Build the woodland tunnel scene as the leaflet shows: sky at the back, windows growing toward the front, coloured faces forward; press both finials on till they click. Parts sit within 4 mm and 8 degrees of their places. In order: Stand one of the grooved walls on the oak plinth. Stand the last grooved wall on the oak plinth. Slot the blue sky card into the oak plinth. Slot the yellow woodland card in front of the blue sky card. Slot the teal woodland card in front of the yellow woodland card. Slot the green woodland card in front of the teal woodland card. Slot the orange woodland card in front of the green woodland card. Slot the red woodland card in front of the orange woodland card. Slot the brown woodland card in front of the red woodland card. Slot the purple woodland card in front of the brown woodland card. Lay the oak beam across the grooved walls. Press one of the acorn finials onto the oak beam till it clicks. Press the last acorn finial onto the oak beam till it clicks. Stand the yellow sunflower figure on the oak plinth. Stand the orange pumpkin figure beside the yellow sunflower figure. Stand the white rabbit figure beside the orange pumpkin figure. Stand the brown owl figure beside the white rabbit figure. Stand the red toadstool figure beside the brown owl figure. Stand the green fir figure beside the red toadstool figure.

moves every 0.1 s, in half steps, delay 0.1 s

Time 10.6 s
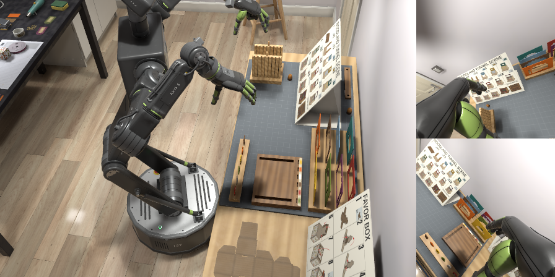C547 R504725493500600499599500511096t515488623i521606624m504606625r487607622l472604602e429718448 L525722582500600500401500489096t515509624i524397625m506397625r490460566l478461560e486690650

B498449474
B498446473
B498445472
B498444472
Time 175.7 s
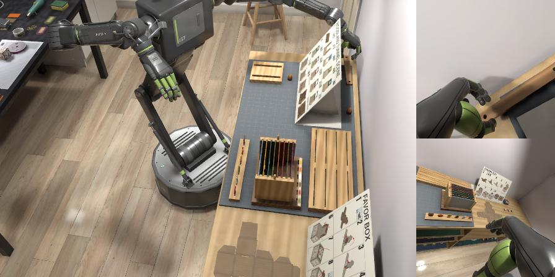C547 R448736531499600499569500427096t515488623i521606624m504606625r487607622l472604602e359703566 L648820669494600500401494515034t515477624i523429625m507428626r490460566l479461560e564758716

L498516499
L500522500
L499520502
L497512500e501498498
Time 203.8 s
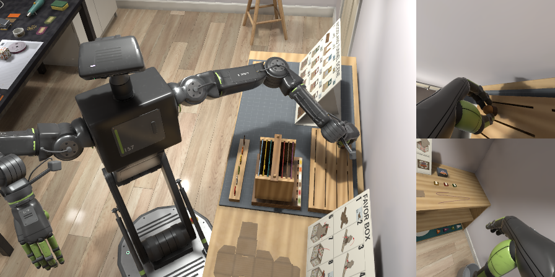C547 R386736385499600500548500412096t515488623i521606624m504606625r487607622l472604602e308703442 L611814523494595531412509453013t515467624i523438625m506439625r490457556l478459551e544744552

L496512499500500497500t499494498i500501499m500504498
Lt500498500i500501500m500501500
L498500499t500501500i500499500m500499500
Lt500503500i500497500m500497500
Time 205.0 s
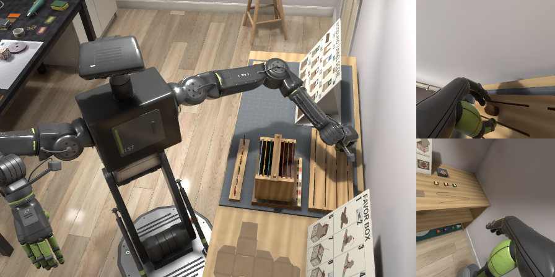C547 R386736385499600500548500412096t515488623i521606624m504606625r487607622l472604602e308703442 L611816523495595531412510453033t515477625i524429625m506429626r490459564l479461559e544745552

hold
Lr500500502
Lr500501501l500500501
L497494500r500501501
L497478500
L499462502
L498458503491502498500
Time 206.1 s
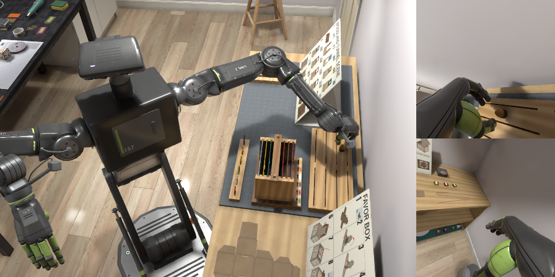C547 R386736385499600500548500412096t515488623i521606624m504606625r487607622l472604602e308703442 L611807524499599513410505456033t515477625i524429625m506429626r490460566l479461560e540733561

L498492509471508499500
L499494504484504498500
hold
hold
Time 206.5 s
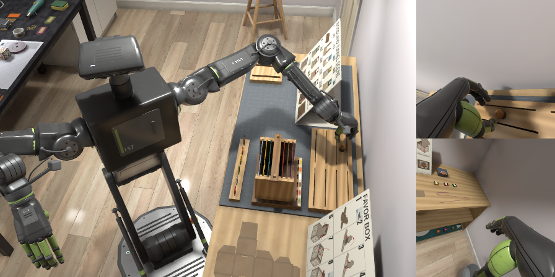C547 R386736385499600500548500412096t515488623i521606624m504606625r487607622l472604602e308703442 L611806524501600500409501459033t515477625i524429625m506429626r490460566l479461560e538728565

L500496500500500500500
hold
hold
L497512498
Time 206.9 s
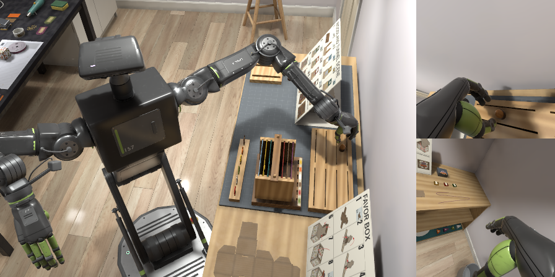C547 R386736385499600500548500412096t515488623i521606624m504606625r487607622l472604602e308703442 L611806524501600500409501459033t515477625i524429625m506429626r490460566l479461560e538728565

L498526493500502500500t500499500m500501500
L498534493t500494499i500502500m500503499r500500499l500500499
L498530496t500497500i500503500m500503500r499500500l501500500
L497528500t500496499m500502499
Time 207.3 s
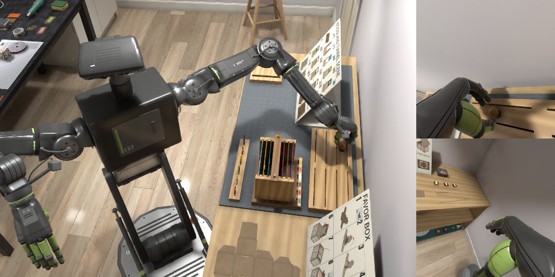C547 R386736385499600500548500412096t515488623i521606624m504606625r487607622l472604602e308703442 L611813523500600500408500460027t515473624i524431625m506432625r490460565l479461559e539731563

L497524500t500501500i501500500m501500500r500500501
L497514500i500501500
hold
hold
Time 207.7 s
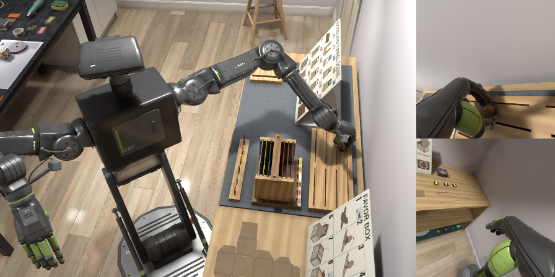C547 R386736385499600500548500412096t515488623i521606624m504606625r487607622l472604602e308703442 L611816523500600500408500460027t515474624i524433625m507432625r490460566l479461560e540732562

Lt500496500i500505500m500505500
hold
L500498500t500496500i500505500m500505500
Lt500497500i500505500m500505500
Lt500497500i500505500m500505500
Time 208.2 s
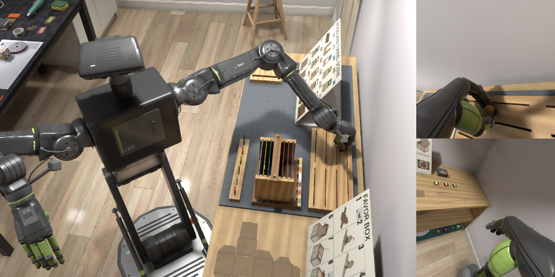C547 R386736385499600500548500412096t515488623i521606624m504606625r487607622l472604602e308703442 L611816524500600500408500460016t515470624i524439626m507438625r490460566l479461560e540732562

Lt500501500i500501500m500505500
Lm500503500
Lt501495499i499503499m499501499r500500499l500500499
Lt501489497i499506498m499502498r500500497l500500498
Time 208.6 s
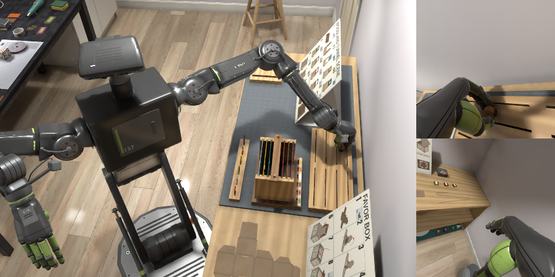C547 R386736385499600500548500412096t515488623i521606624m504606625r487607622l472604602e308703442 L611816523500600500408500460015t515471624i524440626m507441625r490460566l479461560e540732562

Lt500493499i500503499m500500499l500500497
Lt500494499i499504499m500502499r500500497
Lt501493498r500500497l501500497
Li499505499m500503499r500500497
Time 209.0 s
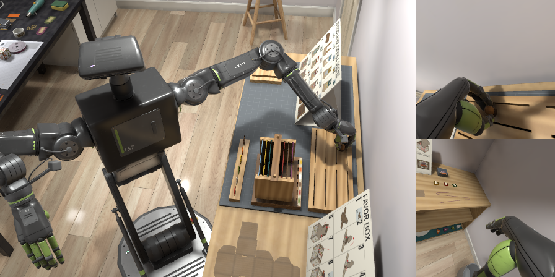C547 R386736385499600500548500412096t515488623i521606624m504606625r487607622l472604602e308703442 L611816523500600500408500460013t515469624i524440626m506441625r490460562l479461556e540732562

Lt501492498r500500497l501499498
Li499506498r500500497l500500498
L497494500m500503499l500500498
L497470500r500499498l500500498
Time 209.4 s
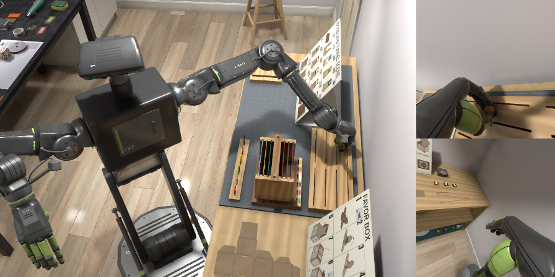C547 R386736385499600500548500412096t515488623i521606624m504606625r487607622l472604602e308703442 L611816523500600500408500460013t515469624i524441626m506441625r491460559l479461554e540732562

L498440499t501491498l500499498
L492406494500502500500r499499499
L484386485500504500500r499499499l500499499
L472378474500510500500t501490497i499506498m500504498l500499499
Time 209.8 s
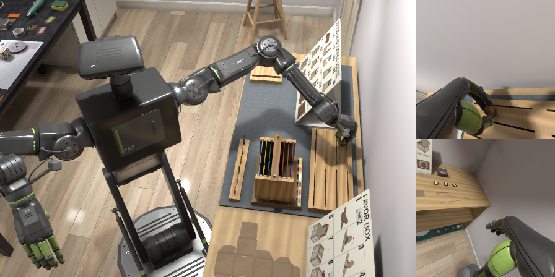C547 R386736385499600500548500412096t515488623i521606624m504606625r487607622l472604602e308703442 L609799522501600500408501461012t515468624i524441626m506441625r490459557l479460552e536726567

L457386461500516500500t502489497r500499499
L439404445500524500500r500499499e482484521
L426424432500528500500r500498499l500499500
L416446422499532502500
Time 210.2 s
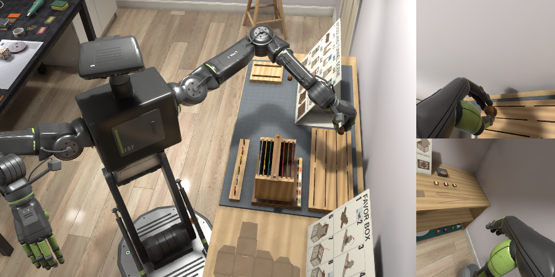C547 R386736385499600500548500412096t515488623i521606624m504606625r487607622l472604602e308703442 L597778511502600500403502476012t515468624i524441626m507441625r490458556l478459551e532721571

L408464416500534503500
L404480414500536500500
L404492411500538500500
L402498410499538502500
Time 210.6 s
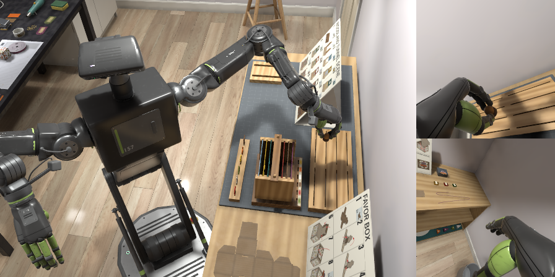C547 R386736385499600500548500412096t515488623i521606624m504606625r487607622l472604602e308703442 L580773496502600500400502499012t515468624i524441626m507441625r490457556l478458551e534723569

L403500413500536503500
L408500416500534500500
L416500422500532500500
L431498439500528500500
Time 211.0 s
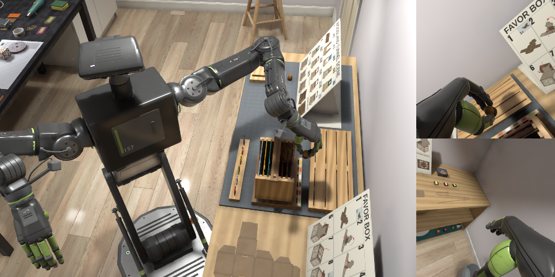C547 R386736385499600500548500412096t515488623i521606624m504606625r487607622l472604602e308703442 L558772476503600500404503528012t515468624i524441626m507441625r490457556l478458551e542734559

L451498459500518500500
L474498478499510502500
hold
hold
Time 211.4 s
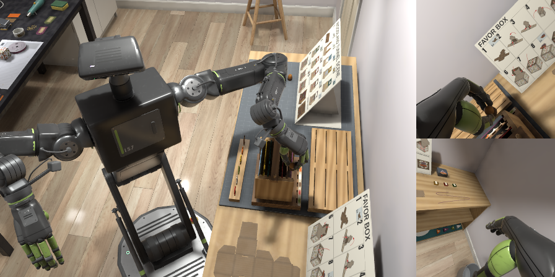C547 R386736385499600500548500412096t515488623i521606624m504606625r487607622l472604602e308703442 L552772470502600500407502536012t515468624i524441626m507441625r490457556l478458551e544739553

hold
hold
hold
L499500502
hold
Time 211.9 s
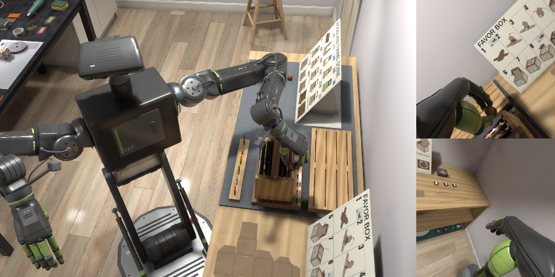C547 R386736385499600500548500412096t515488623i521606624m504606625r487607622l472604602e308703442 L552772470502600499407502536012t515468624i524441626m507441625r490457556l478458551e544739553

L500500503
hold
hold
hold
L498498499
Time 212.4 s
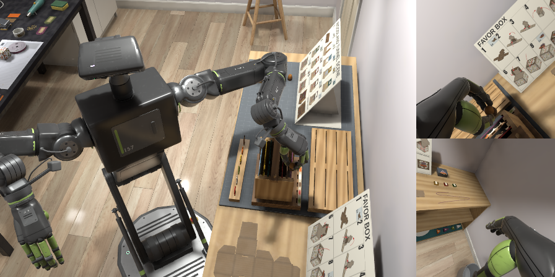C547 R386736385499600500548500412096t515488623i521606624m504606625r487607622l472604602e308703442 L552773470502600499407502536012t515468624i524441626m507441625r490457556l478458551e544738554

B500500501
L498498496 B500500502
L498498493500502500500 B500500504
L498498493 B500499505
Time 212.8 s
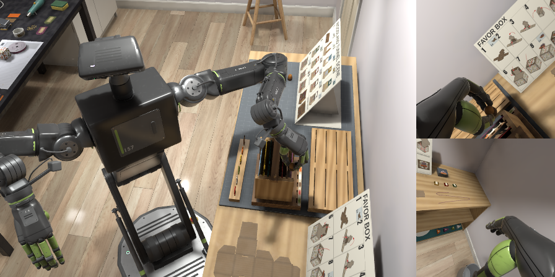C547 R387736385499600500548500412096t515488623i521606624m504606625r487607622l472604602e309703441 L552773470502600499407502536012t515468624i524441626m507441625r490457556l478458551e544740553

L497498490500502500500 B501499506
L496498489500502500500 B501499507
L495498486500504500500 B500499508
L496500485 B500499509
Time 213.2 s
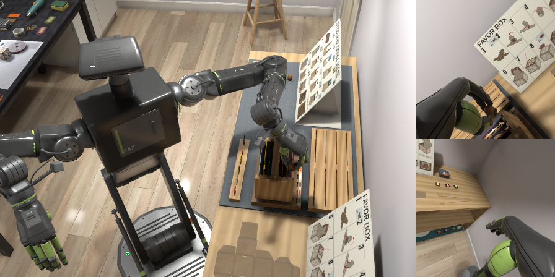C547 R389736383499600500550500414096t515488623i521606624m504606625r487607622l472604602e310703438 L552773469502600500407502536012t515468624i524441626m507441625r490457556l478458551e544742553

L495498484500504500500 B500499510
L495498484500506500500 B501499512
L493498480500506500500i498507498m499503499 B501499513
L492500477500506500500 B501499514
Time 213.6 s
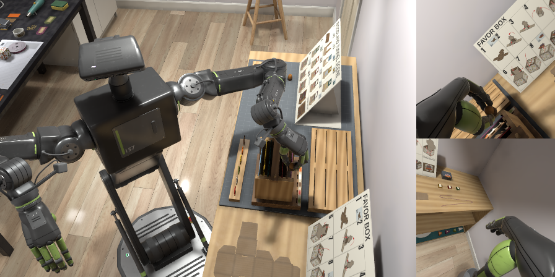C547 R393736383499600500553500415096t515488623i521606624m504606625r487607622l472604602e312703434 L552773470502600500407502536012t515468624i524441626m506441625r490457556l478458551e543745552

L493500475498506499500 B500499514
L493498475498506499500 B501499515
L492498474500506500500 B501498516
L490498473500506500500 B501498518
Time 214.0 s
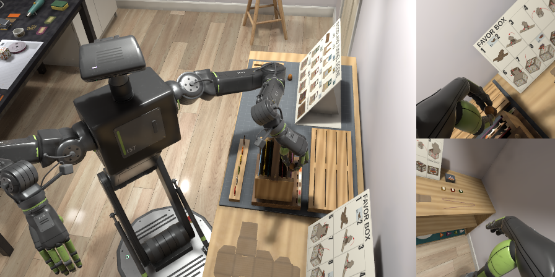C547 R398736381499600500557500418096t515488623i521606624m504606625r487607622l472604602e315703429 L552773470502600499407502536012t515468624i523440626m506441625r490457556l478458551e542749551

L490498470500506500500 B501498519
L490498470500508500500 B501498519
L491500468500508500500 B501498519
L492498467498508499500e505508469 B501498520
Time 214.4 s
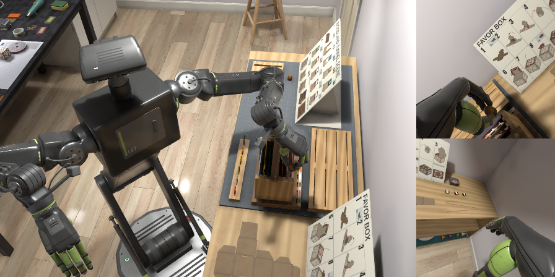C547 R405736379499600500561500421096t515488623i521606624m504606625r487607622l472604602e319703423 L552773469502600500407502536012t515468624i523440626m506441625r490457556l478458551e541752550

L491498466498508499500e507506468 B501498521
L488498466500510500500 B501498522
L487498463500510500500 B501498523
L489496464500508500500t500490497i499508497 B501498523
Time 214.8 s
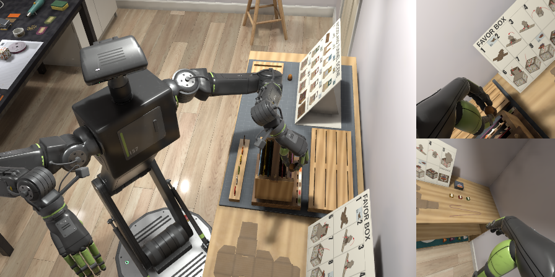C547 R414736378499600499567500426096t515488623i521606624m504606625r487607622l472604602e324703416 L552773469502600500407502536012t515468624i523440626m506441625r490457556l478458551e539754550

L490498463500508500500 B501498524
L489498462498510499500 B501498524
L487500460498510499500 B501498524
L489498462500510500500 B501498524
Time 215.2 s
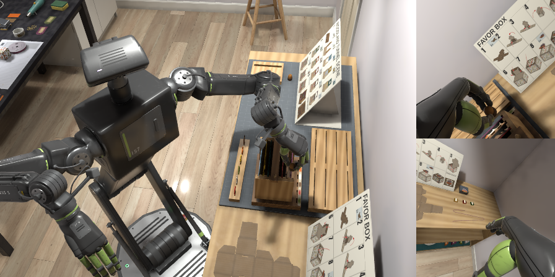C547 R421736377499600499572500430096t515488623i521606624m504606625r487607622l472604602e330703408 L552773470502600499407502536012t513468624i524441625m506441625r490457556l478458551e536756549

L489498462500510500500 B501497525
L487498460500510500500 B501497525
L485498459498510499500 B501498525
L488498459498510499500t503489497 B501498525
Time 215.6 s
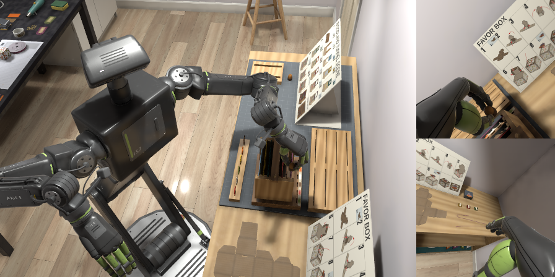C547 R430736377499600499577500436096t515488623i521606624m504606625r487607622l472604602e337703401 L552773470502600500407502536012t513468624i524441625m506441625r490457556l478458551e534757549

L489498462500510500500 B502497526
L487498460500510500500 B502497526
L488498459500510500500 B501498525
L488498459498510499500 B501498525
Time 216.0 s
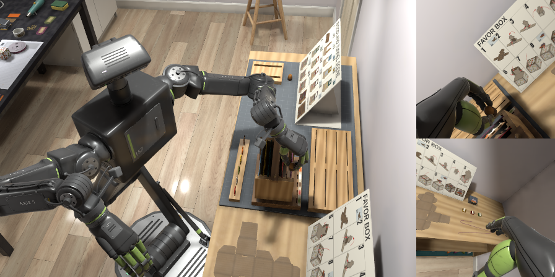C547 R440736377499600499581500442096t515488623i521606624m504606625r487607622l472604602e345703394 L552773470502600500407502536012t514468624i524441625m506441625r490457556l478458551e531758549

L487498463498510499500 B501498525
L487498463500510500500 B501498525
L489498462500510500500 B501498524
L489498462498510499500 B501497524
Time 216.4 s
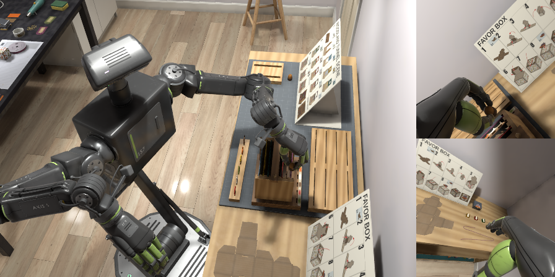C547 R448736378499600499585500448096t515488623i521606624m504606625r487607622l472604602e353703389 L552773470502600500407502536012t514468624i524441625m506441625r490457556l478458551e528758549

L490500463497510500500e503492472 B501497524
L489498464500508500500e503494472 B501498523
L489496464500508500500e503498470 B501498522
L488500466500510500500 B501498522
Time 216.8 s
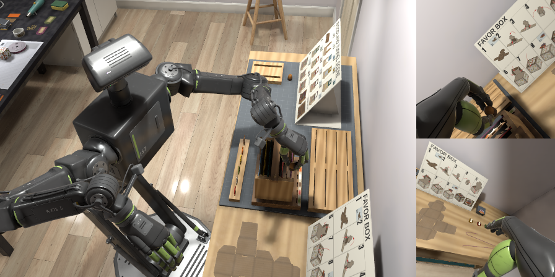C547 R457736380499600499589500454096t515488623i521606624m504606625r487607622l472604602e360703383 L552773470502600500407502536012t514468624i524441625m506441625r490457556l478458551e525757549

L489498467498508499500 B501498522
L491498468498508499500 B501498521
L491498468500508500500 B501498520
L491498471500508500500 B501498519
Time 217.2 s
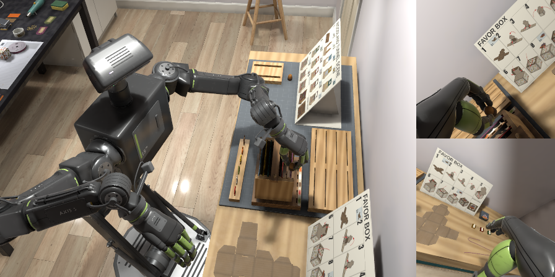C547 R465736382499600499592500460096t515488623i521606624m504606625r487607622l472604602e368703379 L552773470502600500407502536012t514468624i524441625m506441625r490457556l478458551e522757549

L491498471500508500500 B501498519
L492498474498506499500 B501498518
L491498476497506500500 B501499517
L492498477499506502500 B501499516
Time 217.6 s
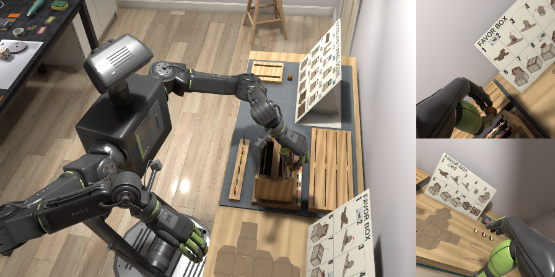C547 R471736384500600499594500465096t515488623i521606624m504606625r487607622l472604602e374703376 L552773470502600499407502535012t514468624i524441625m506441625r490457556l478458551e520757550

L491498478500506500500 B501499515
L493498480500506500500 B501498514
L493496480500506500500 B500498513
L494496481500504500500 B500499512
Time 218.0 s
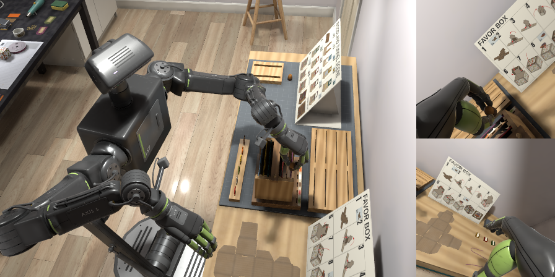C547 R476736385499600499595500469096t515488623i521606624m504606625r487607622l472604602e380703374 L552773470502600500407502536012t514468624i524441625m506441625r490457556l478458551e518757549

L494498485498504499500 B501499511
L494498488498504499500 B501499510
L496500489500504500500 B500499509
L497498490 B500500507
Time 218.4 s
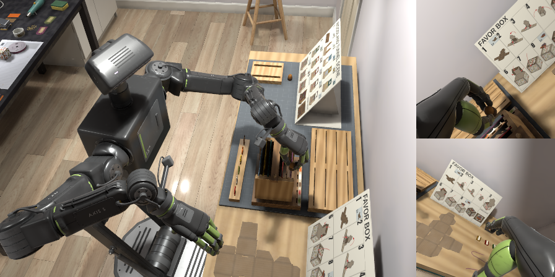C547 R479736387499600499596500472096t515488623i521606624m504606625r487607622l472604602e383703372 L552773470502600500406502535012t514468624i524441625m506441625r490457556l478458551e516757549

L495498494500502500500 B500500506
L495498494 B500499505
L496498495500502500500 B500499504
B501500503
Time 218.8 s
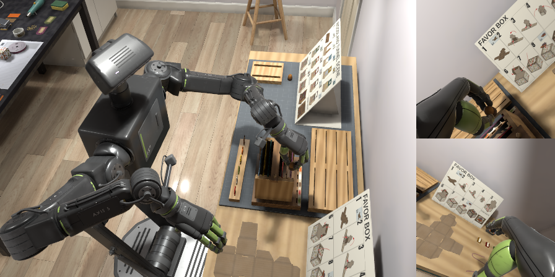C547 R480736388500600499596500473096t515488623i521606624m504606625r487607622l472604602e385703372 L552773470502600500406502535012t514468624i524441625m506441625r490457556l478458551e516757549

hold
hold
hold
L496498502
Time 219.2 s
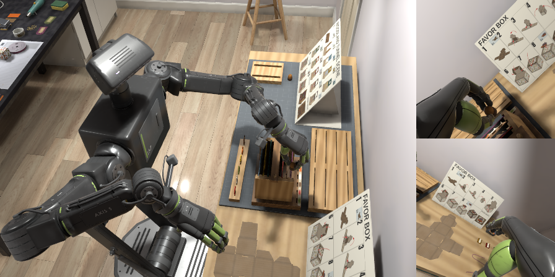C547 R481736388500600499596500473096t515488623i521606624m504606625r487607622l472604602e386703372 L552773471502600500406502535012t514468624i524441625m506441625r490457556l478458551e516757549

hold
hold
hold
hold
hold
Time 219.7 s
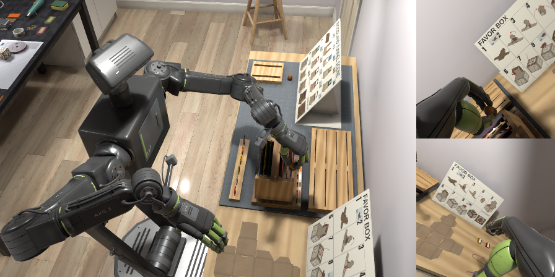C547 R481736388500600499596500473096t515488623i521606624m504606625r487607622l472604602e386703372 L552773470502600500406502535012t514468624i524441625m506441625r490457556l478458551e516757549

L478498503
L458498503
L439502505499502502500
L434508506
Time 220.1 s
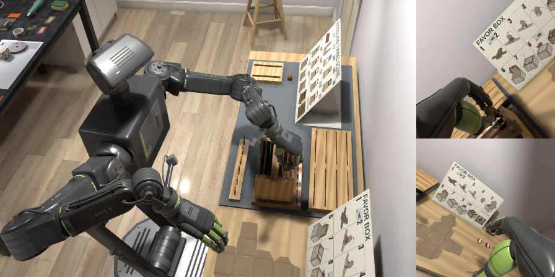C547 R481736388500600499596500473096t515488623i521606624m504606625r487607622l472604602e386703372 L545773471502600499407502536012t514468624i524441625m506441625r490457556l478458551e515758550

L452520504
L476530502502500501500
L493520502
L497506500
